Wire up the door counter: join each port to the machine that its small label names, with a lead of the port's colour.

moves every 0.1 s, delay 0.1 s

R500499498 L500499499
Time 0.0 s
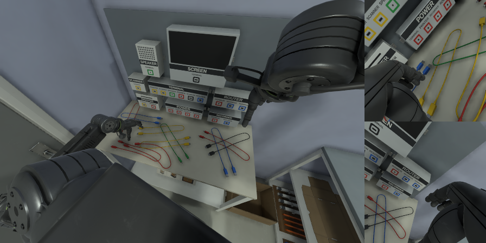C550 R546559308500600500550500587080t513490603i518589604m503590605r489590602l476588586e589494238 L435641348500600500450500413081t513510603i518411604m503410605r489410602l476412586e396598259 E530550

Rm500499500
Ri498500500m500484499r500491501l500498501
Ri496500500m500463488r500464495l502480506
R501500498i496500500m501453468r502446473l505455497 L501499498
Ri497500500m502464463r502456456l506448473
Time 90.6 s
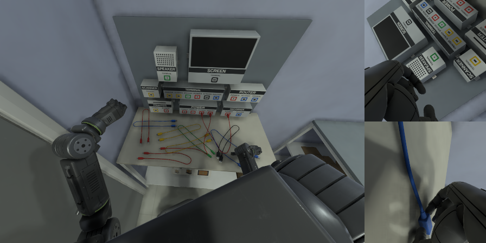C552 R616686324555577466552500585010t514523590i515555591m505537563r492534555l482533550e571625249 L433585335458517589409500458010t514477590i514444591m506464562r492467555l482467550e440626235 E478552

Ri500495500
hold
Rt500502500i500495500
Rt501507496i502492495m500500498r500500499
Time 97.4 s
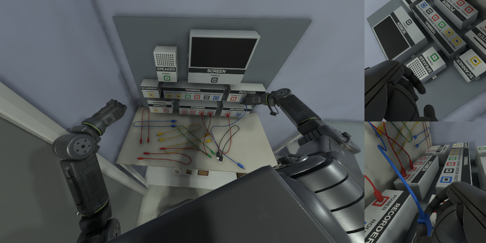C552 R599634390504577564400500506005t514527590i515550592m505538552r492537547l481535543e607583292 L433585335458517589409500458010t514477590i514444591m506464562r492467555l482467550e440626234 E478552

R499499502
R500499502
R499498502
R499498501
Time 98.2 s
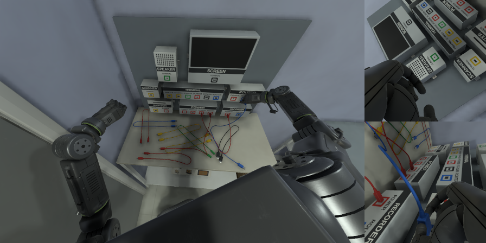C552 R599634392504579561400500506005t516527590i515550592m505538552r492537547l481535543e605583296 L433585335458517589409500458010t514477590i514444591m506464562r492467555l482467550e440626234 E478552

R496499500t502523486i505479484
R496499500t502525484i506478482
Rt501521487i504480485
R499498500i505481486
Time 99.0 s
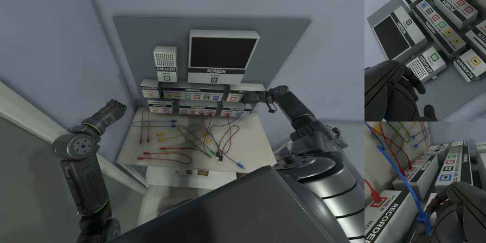C552 R598634392502579561400498507005t516527591i515550591m505538552r492537547l482535543e603583297 L432585335458517589409500458010t514477590i514444591m506464562r492467555l482467550e440626234 E478552

R501499503
hold
hold
hold
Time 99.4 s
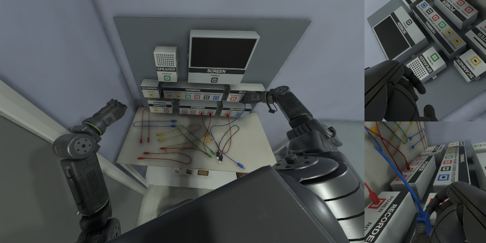C552 R598634393500579561400495506004t516527591i515550592m505538552r492537547l482535543e602584299 L433585336458517589409500458010t514477590i514444591m506464562r492467555l482467550e440626235 E478552

hold
R501499503502501500500
R501499505
R501499506
R500499507
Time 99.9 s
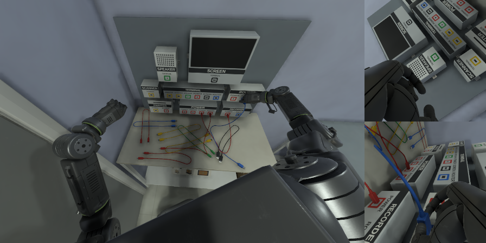C552 R599634393501579562400495507004t516527591i516550592m505538552r492537547l482535543e603584298 L433585336458517589409500458010t514477590i514444591m506464562r492467555l482467550e440626235 E478552

R500500506
R500499505
R500499504
R500499505501500500500
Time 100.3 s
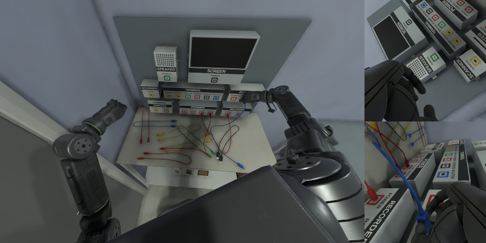C552 R599634395501579562400495507004t517527591i515550592m505538552r492537547l482535543e601584300 L433586335458517589409500458010t514477590i514444591m506464562r492467555l482467550e440626235 E478552

R500499506
R500499507
hold
hold
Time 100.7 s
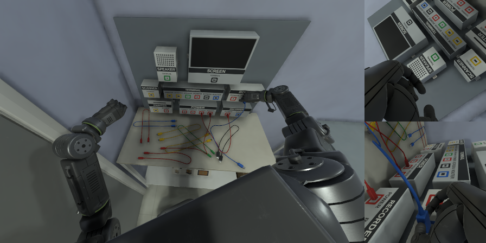C552 R599634396500578563400495507004t517527591i516550591m505538552r492537547l482535543e599584303 L433585336458517589409500458010t514477590i514444591m506464562r492467555l482467550e440626236 E478552

hold
hold
hold
hold
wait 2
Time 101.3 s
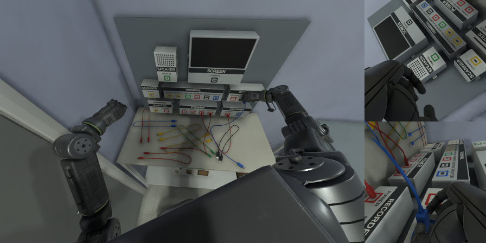C552 R599634397500577563400496506004t517527591i515550591m505538552r492537547l482535542e599584303 L433585336458517589409500458010t514477590i514444591m506464562r492467555l482467550e440626236 E478552

R500501505505500500500
R500500506511500500500
R500500507511501500500
R500499507
hold
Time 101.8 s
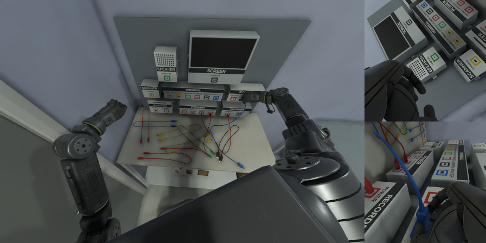C552 R599634397501571570400495506004t517527591i515550591m505538552r492537547l482535542e600586299 L433585336458517589409500458010t514477590i514444591m506464562r492467555l482467550e440626235 E478552

hold
hold
hold
hold
R499499503t501521487i504481487
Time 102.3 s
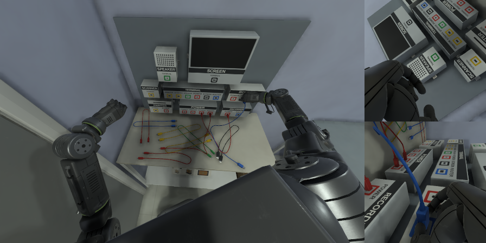C552 R599634398501569572400495506004t517527591i515550591m505538552r492537547l482535542e600587300 L433585336458517589409500458010t514477590i514444591m506464562r492467555l482467550e440626236 E478552

R499499501t500508496i501493496
R499499500t500499500i500501500
R499499500498500500500
R499499496494500500500t500498500i500502500
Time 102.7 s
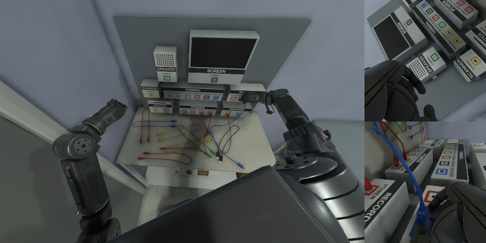C552 R599634397501569572400495506005t517526591i515550591m505538552r492537547l482535542e600587298 L433585336458517589409500458010t514477590i514444591m506464562r492467555l482467550e440626235 E478552

R498499491488500499500t500497500i500503500
R498500486483500498500t500496500i500504500
R498499483481500498500
R499499483483500498500t499499500m500499503r500500501l500500501
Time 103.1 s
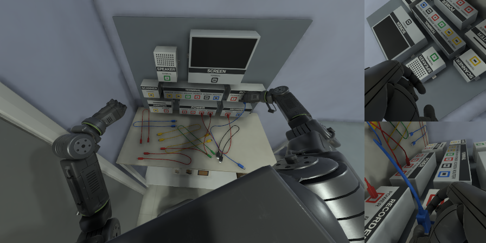C552 R598635394502579561400498507011t517522591i515554591m505538552r492537547l482535543e602585297 L433586335458517589409500458010t514477590i514444591m506464562r492467555l482467550e440626234 E478552

R499498486486500499500t498501500i499501500m500498506r500498504l501498504
R499499491491500499500m500499507r500496504l500499503
Rt498501500m500499506r500499504l501498504
Rm500500504r500500502l500500503
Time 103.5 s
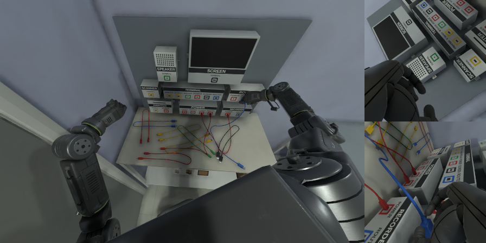C552 R598635390503587549400500507011t516522591i515555591m505536558r492534551l482534546e602582299 L433585335458517589409500458010t514477590i514444591m506464562r492467555l482467550e440626234 E478552

Rm500500503r500500502
Rr500500502l500500501
Rl500500501
Rr500500502
R499498497l500500501
hold
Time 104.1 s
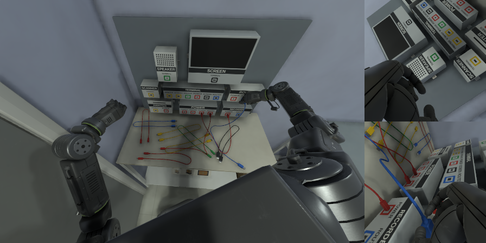C552 R598635389504588548400500507010t515523591i514556591m505536562r492534554l482534549e602581299 L433585335458517589409500458010t514477590i514444591m506464562r492467555l482467550e440626234 E478552

R499498497
Rr500500501l500499501
hold
hold
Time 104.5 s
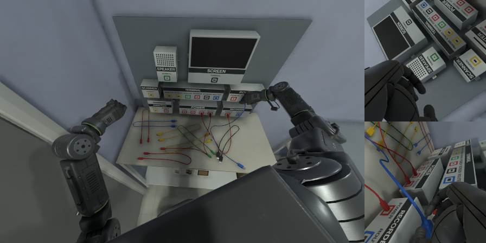C552 R598635389504588548400500507010t515523591i514556591m505536562r492534556l482533550e603581299 L433585335458517589409500458010t514477590i514444591m506464562r492467555l482467550e440626234 E478552

Rt500505499i501495500
hold
Rt500504500i501495500
Rt500502500i500495500
Ri500495500
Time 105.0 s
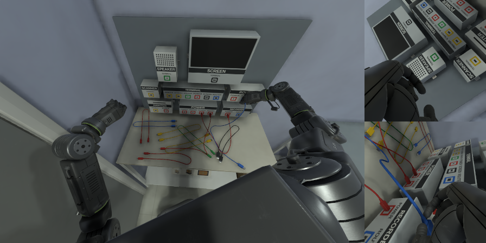C552 R598635389504588548400500507003t515527590i515551592m505536562r492534556l482533550e603581299 L433586335458517589409500458010t514477590i514444591m506464562r492467555l482467550e440626234 E478552

Rt500502500i500495500
Rt500498500i500499500
Rt500501498i500498498r500500499
Rt500504497i501496497m500500498r500500497l501500498
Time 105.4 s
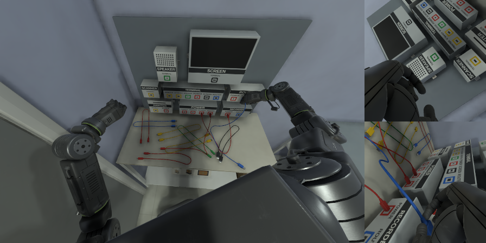C552 R598635389504588548400500507002t515527591i515547592m505536562r492534556l482533550e603581299 L433585335458517589409500458010t514477590i514444591m506464562r492467555l482467550e440626234 E478552

Rt500506497i501494496m500500497
Rt501506498
Rt501507498i501493497m500500497r500500498l501500498
Rr500500498
R500498498t501507497m500500497r500500498l500500498
R500498499r500500498l500500498
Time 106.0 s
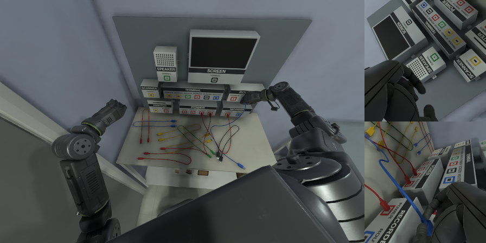C552 R598635389504588548400500507002t515527590i515547592m505536558r492534552l483533547e603581299 L433585335458517589409500458010t514477590i514444591m506464562r492467555l482467550e440626234 E478552

R500498501
R500499502m500500498r500500498l500500498
R500499503
R500499504
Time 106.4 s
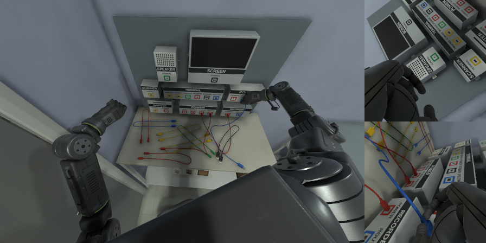C552 R599634390504588548400500507002t515527590i515547592m505536556r492534550l483533545e602581300 L433585335458517589409500458010t514477590i514444591m506464562r492467555l482467550e440626234 E478552

R500500506m500501498r499501498l500501499
R501500507
R501500508
hold
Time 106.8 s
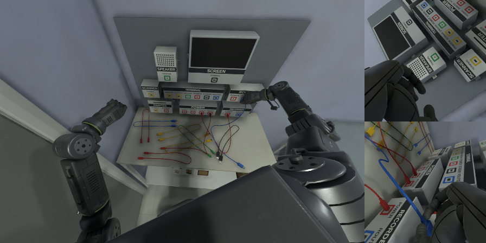C552 R599635391503588548400500506002t515526590i516546591m505537553r492535548l482533544e601582303 L433585336458517589409500458010t514477590i514444591m506464562r492467555l482467550e440626236 E478552

hold
hold
R500502508
R499502509
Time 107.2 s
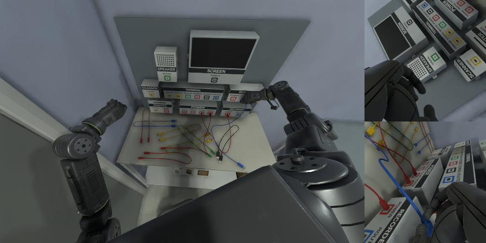C552 R599634392503588548400501506003t515526591i516546590m505537553r491535547l482534544e600582304 L433585336458517589409500458010t514477590i514444591m506464562r492467555l482467550e440626236 E478552

hold
R499501506
hold
hold
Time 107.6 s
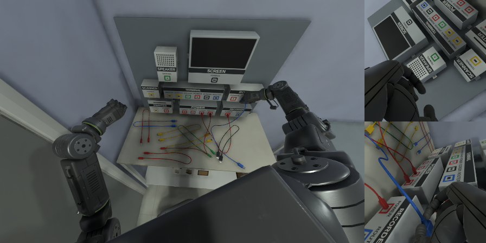C552 R599635392504588548400501506003t515526591i516546590m505537553r491535547l482534544e599582304 L433585336458517589409500458010t514477590i514444591m506464562r492467555l482467550e441626236 E478552

hold
R500500502
R499499499
R498498497
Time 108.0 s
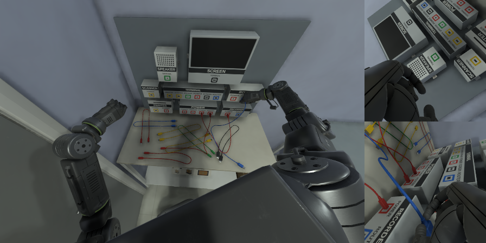C552 R599635392504587548400501507003t515526591i516545590m505537553r491535547l482534544e599582304 L433585336458517589409500458010t514477590i514444591m506464562r492467555l482467550e440626236 E478552

hold
hold
R498499497
hold
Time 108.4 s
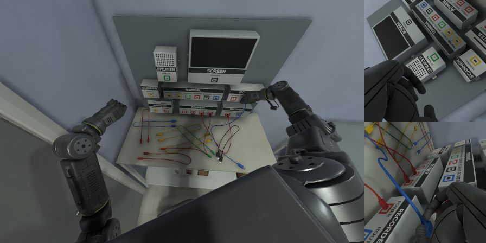C552 R598635391504588548400500507003t515525591i516545590m505537553r491535547l482534544e601581300 L433586335458517589409500458010t514477590i514444591m506464562r492467555l482467550e440626234 E478552

Rt500507497i500497499r500501499l500501499
Rt501508496i501497498
Rt501506497r500501500
Rt500502499i500499499r500500501l500500501
Rt500499500i499500500r500499501
Rt500498500i499502500r500499500
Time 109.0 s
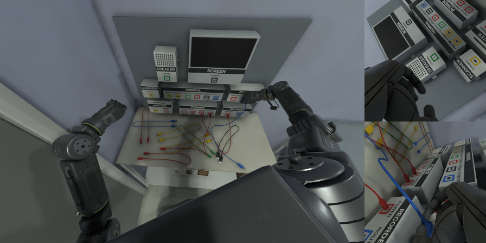C552 R598635390504588548400500507003t514525591i516545591m505537553r491535547l482535543e601581300 L432586335458517589409500458010t514477590i514444591m506464562r492467555l482467550e440626234 E478552

R499498498t500498500l500499500
Rt500497500i499503500
Rt500495500i499509501m500499503r500500502l500500501
Ri499510501m500500505r500499505l501500502
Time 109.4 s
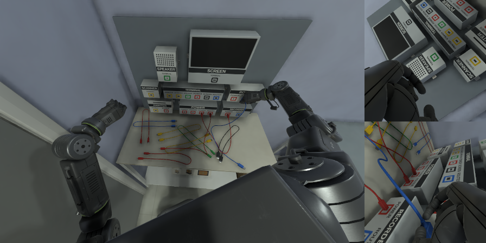C552 R598634390504588548400500507007t514522591i516548591m505537553r492535547l481534543e602581300 L433586335458517589409500458010t514477590i514444591m506464562r492467555l482467550e440626234 E478552

Rt500500499m500500506l501499504
Rm500500505
Rm500500504r500500502
Rm500500503r500500502l500500501
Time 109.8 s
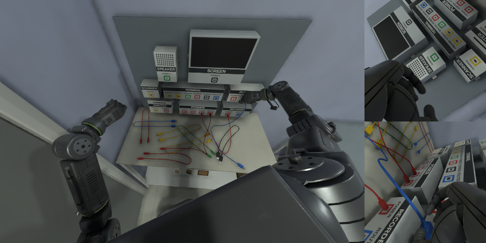C552 R598635390504588548400500507013t514521590i515557592m505537560r492534553l482533547e601581300 L433585335458517589409500458010t514477590i514444591m506464562r492467555l482467550e440626234 E478552

R499497497l500500501e503497499
R499490492r500500502l500500501e511492492
R499482485l500500501
R500476473l500500501
R499476463501501500500l501500501e537459464
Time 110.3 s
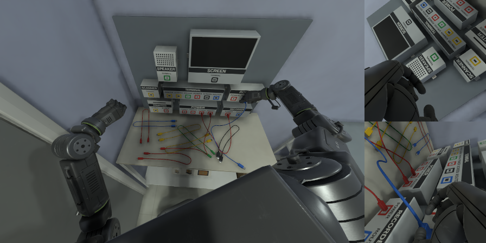C553 R598632388504588548400500507013t514521590i515557592m505537562r492534555l482533549e605579297 L433585335458517589409500458010t514477590i514444591m506464562r492467555l482467550e440626234 E478552

R498481463500503500500e532454468
R494489470499505501500e521461477
R493495478499506501500l500500501e513478480
R494497481499506501500e509498478
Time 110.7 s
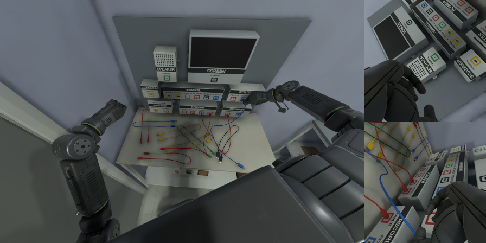C552 R598626378506587548401501511013t514521590i515557592m505537562r492534555l482533549e616565286 L432585335458517589409500458010t514477590i514444591m506464562r492467555l482467550e440626234 E478552

R497496480499507501500e508511475
R499494479500508501500e507515473
R499496471499513500500e507519462
R497497462499521500500e506523450
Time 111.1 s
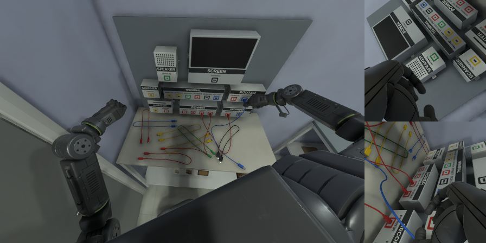C552 R597625371509588547402500519013t514521590i515557592m505537562r492534555l482533550e620566277 L433586335458517589409500458010t514477590i514444591m506464562r492467555l482467550e440626234 E478552

R496498455498528501500e503527441
R496498452498531501500e498528439
R496502453498532501500e490535443
R496508456499532501500e481543448
